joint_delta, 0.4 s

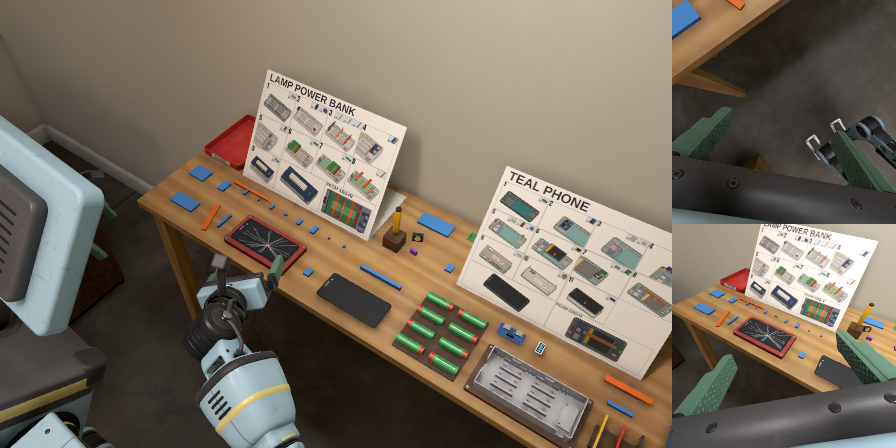R joints 127 67 -75 138 54 -53 37, 517 -172 237, 79 47 -40, 59 -75 29, 110. L joints 120 63 -66 133 94 -87 25, 428 216 135, 25 -24 -94, -71 -70 -1, 110. Torso joints 307. Base. Camera 132 -711 1075, 51 43 -75, 64 -77 -1

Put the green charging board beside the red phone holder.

R495514504529612321662500 L498500499500498501500500 T501
